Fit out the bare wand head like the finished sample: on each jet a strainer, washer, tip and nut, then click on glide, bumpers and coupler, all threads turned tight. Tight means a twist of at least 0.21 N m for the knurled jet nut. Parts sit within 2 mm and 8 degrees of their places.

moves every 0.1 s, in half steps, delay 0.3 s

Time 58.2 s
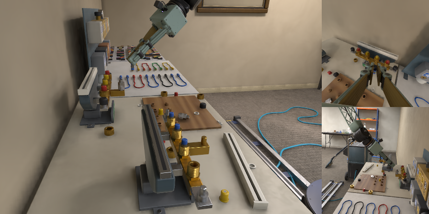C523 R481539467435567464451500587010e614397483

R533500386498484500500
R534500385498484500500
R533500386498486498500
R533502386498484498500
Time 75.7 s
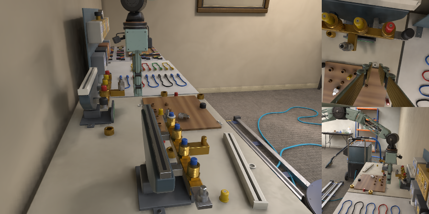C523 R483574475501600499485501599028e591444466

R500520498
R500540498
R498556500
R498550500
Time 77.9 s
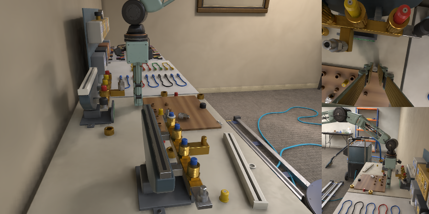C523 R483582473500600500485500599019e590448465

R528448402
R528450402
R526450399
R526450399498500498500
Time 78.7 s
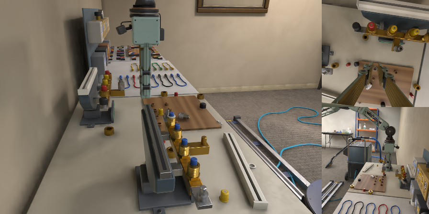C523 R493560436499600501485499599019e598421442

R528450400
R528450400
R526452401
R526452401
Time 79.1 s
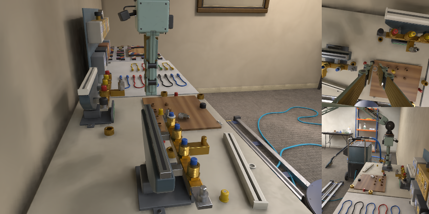C523 R499550415499600501485499599019e604412430

R529456398
R529462396
R527484397
R526510401
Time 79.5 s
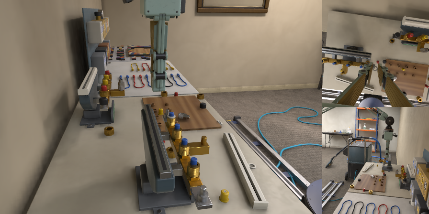C523 R505540394499600501485499599019e609406419

R521544423
R515562450
R508558473
R505542487
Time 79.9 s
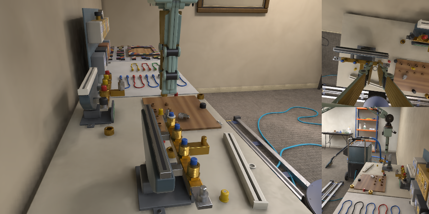C523 R510536373500600501485499599019e613405407

R502522492
R501516496
R500510498
R500506500
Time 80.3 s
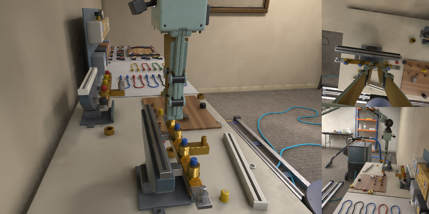C523 R513547365500600501485499599019e612411401

hold
hold
hold
hold
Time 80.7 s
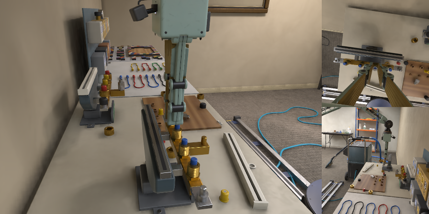C523 R513549364500600500485500599019e612411401

hold
R502504500
R503506503
R502508502
R500508500
R500510500
R500512500
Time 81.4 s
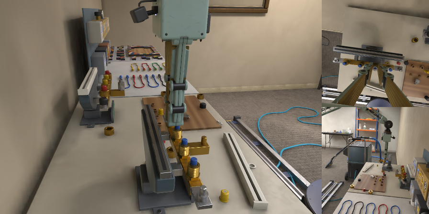C523 R513550365500600500485500599019e611411401

R500510500
R500512500
R500512500
R500510500
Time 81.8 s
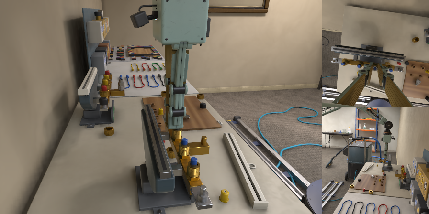C523 R513552365500600500485500599019e611413401

hold
hold
R500500500500500500510
R500500500500500500508
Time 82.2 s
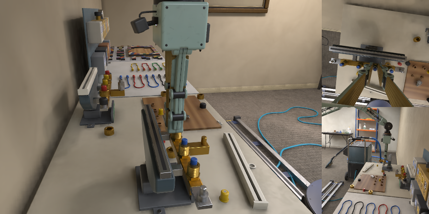C523 R513554365500600500485500599020e610414401

hold
hold
R502498500
R510484500
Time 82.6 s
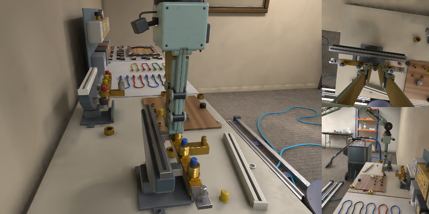C523 R513554365500600500485500599028e610414401

R522472503
R552476507500502500500
R581496512500504500500
R599510514500506500500
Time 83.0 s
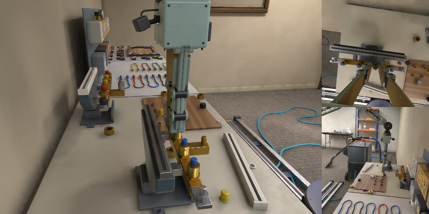C523 R514552365500600500485500599028e611412401

R605516515500506498500
R605522515501508496500
R605524515501508496500
R605528515501508496500
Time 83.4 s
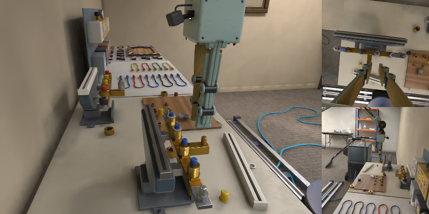C523 R531552367498600499488501599028e619398402

R603534515501508496500
R594544512501508494500
R581554512501506494500
R554560508
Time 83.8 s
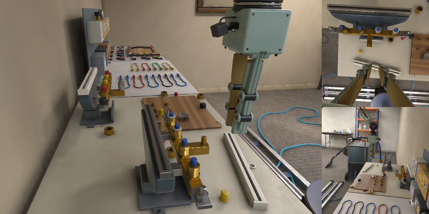C523 R553558370498600499494501600028e627387402

R528556504501502496500
R508542502
R502528500
R500512500
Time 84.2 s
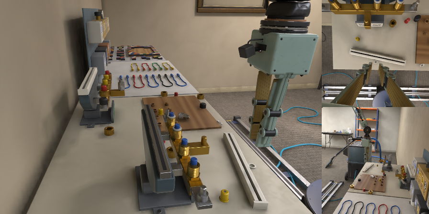C523 R568568372499600499498501600028e629385400

R500510500
hold
hold
hold
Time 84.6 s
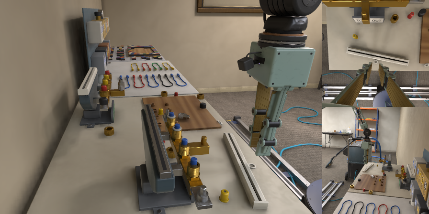C523 R568574372500600500498500600028e626390398

R500520500
R502542500
R502554500
R502548500
R500534500
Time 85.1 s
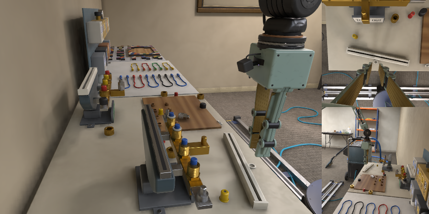C523 R568575372500600500498500600028e626391398

R500522500
R500508500
hold
hold
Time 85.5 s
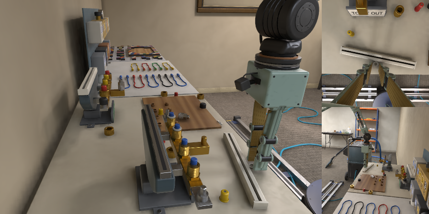C523 R569585372501600500498500600028e621398396

R500502500500500500489
hold
hold
hold
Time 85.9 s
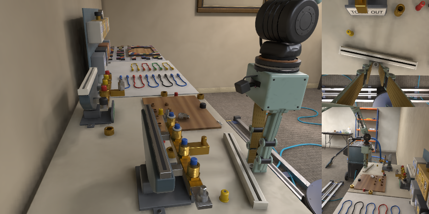C523 R569586372500600500498500600028e621399396

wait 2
R500488500
R500466500
R495438497
R485416493500498500500
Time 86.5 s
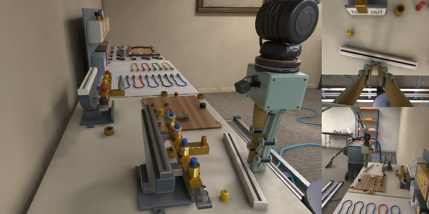C523 R569586372500600500498500600019e621399396

R467408484500496500500
R446410476500494498500
R428424466500492498500
R415438459500492498500
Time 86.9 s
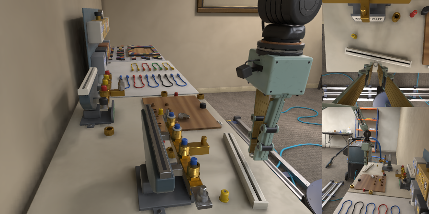C523 R567575372500600500498500600019e626391398

R409446456500492500500
R404454454500494502500
R404458454500494502500
R402460452500494502500
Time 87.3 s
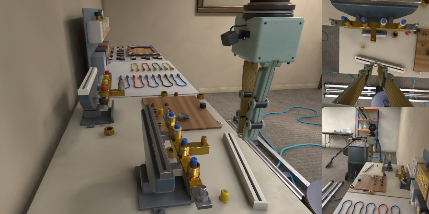C523 R554558365501600500493500600019e627388398

R406468453500494502500
R413478456499494504500
R434494467
R459512481
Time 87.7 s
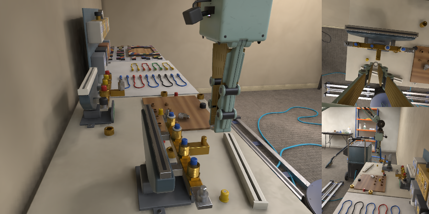C523 R534549356502600501488500599019e622398396

R480520489
R491520496
R498514498
R500508500
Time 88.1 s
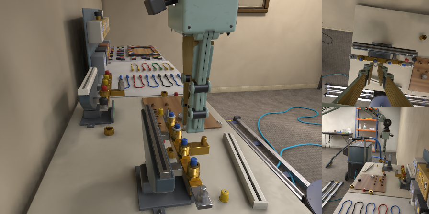C523 R521546350502600501485499599019e616410392

R500504500
hold
hold
hold
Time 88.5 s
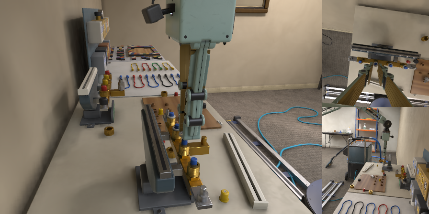C523 R520549349501600500485500599019e615411392

hold
R502504498
R504506499
R504508501
R502508500
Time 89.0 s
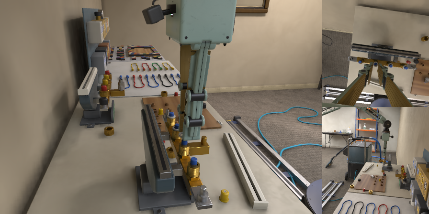C523 R520549349500600500485500599019e615411392

R500510500
R500512500
R500512500
R500512500
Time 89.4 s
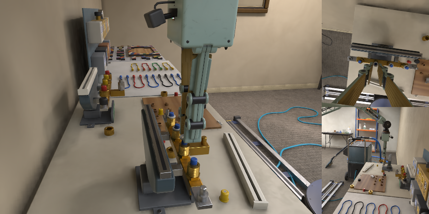C523 R520551349500600500485500599019e615411392

R500512500
R500510500
hold
hold
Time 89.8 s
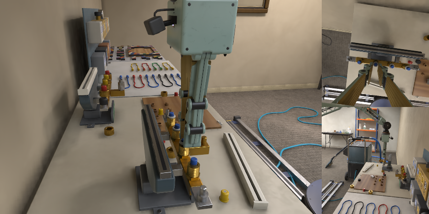C523 R520553349500600500485500599019e615413392

R500502500500500500513
hold
hold
hold
hold
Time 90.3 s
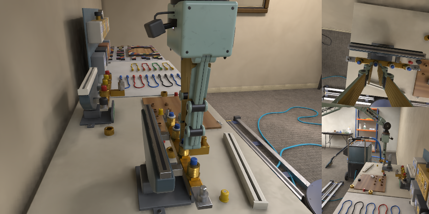C523 R520554349500600500485500599019e614413392

hold
R500496500
R500476500
R503456505500500502500
R516448530497498505500
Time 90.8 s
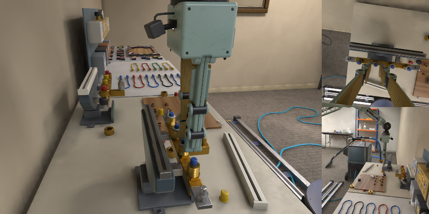C523 R520555349500600500485500599033e614413392

R532458558496498507500
R545482584498500510500
R552508591497500512500
R553526594497498512500
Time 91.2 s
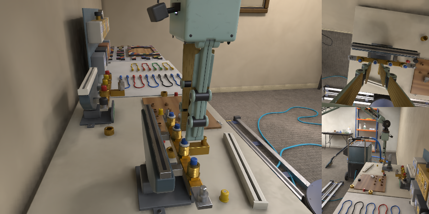C523 R521548351498600500485500599033e617406394

R550528591497496512500
R547528584499496514500
R546532582499498514500
R546528580499498514500
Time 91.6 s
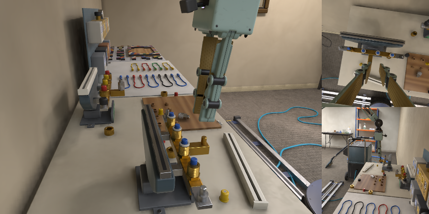C523 R531548369489599496484502599033e625388405

R544528579499498514500
R544528577499498516500
R544530577499498516500
R544532581499500516500
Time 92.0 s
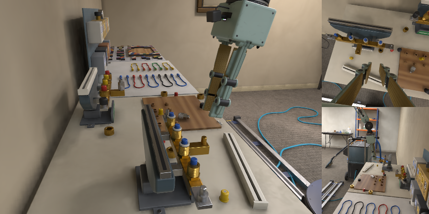C523 R541554386477597493481502598033e629379414

R546530582499500516500
R548530588499502514500
R548532597502504511500
R549536595502504509500
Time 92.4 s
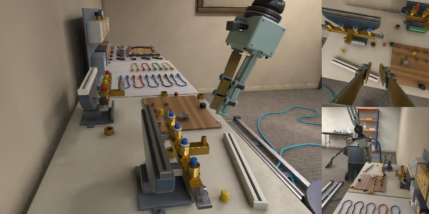C523 R550560403465593491480502598033e630375423

R546536590502506509500
R538536578501506506500
R529532562502506502500
R514526538
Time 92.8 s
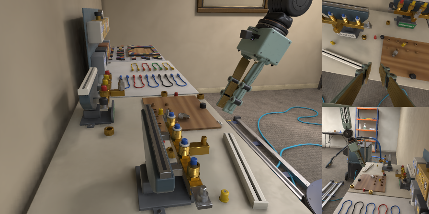C523 R561567421455589490481501598033e626377434

R504520517
R499514506
R498508502
hold
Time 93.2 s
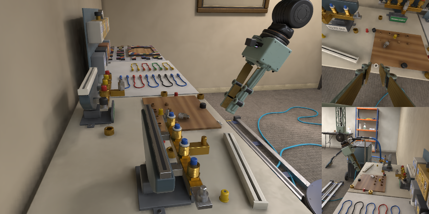C523 R567573434452587491484501599033e621382442

hold
hold
R489512495501500496500
R479524493502500492500
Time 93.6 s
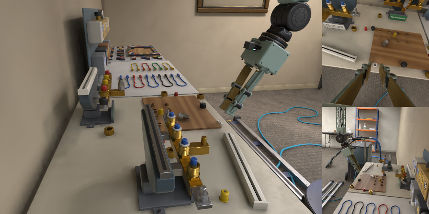C523 R567575435452588492485500599033e620384442

R475534494502500492500
R479532495501500494500
R484528497
R488520497
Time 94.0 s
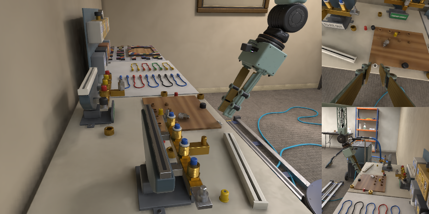C523 R565578434455589493485500599033e618386442

R494512499
R496508499
R498504500
hold
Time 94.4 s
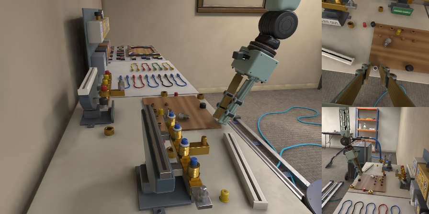C523 R561583434457590493485500599033e615391441

hold
hold
R500500500500500500484
hold
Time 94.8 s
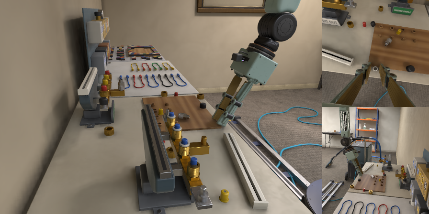C523 R561585433457590493485500599033e614392441

hold
hold
hold
hold
R500488500
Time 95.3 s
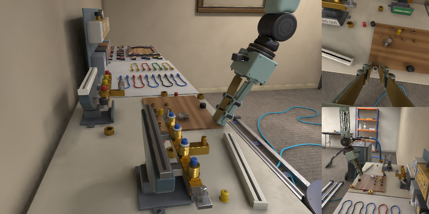C523 R561585433457590493485500599020e614392441

R498464500
R493442484
R484430460501498496500
R472434432499498494500
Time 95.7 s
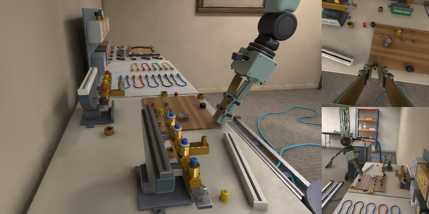C523 R561583433457590493485500599019e615391441

R464442414500496490500
R458456403501496488500
R457466398501496484500
R457470396501498484500
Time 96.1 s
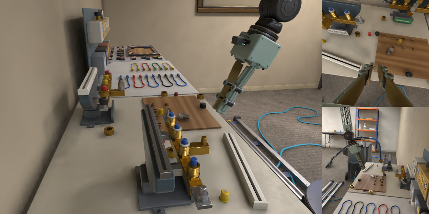C523 R557569424459591493484501599019e623380436

R457472396501498484500
R460474395501498486500
R459474397501500486500
R458474401501502484500
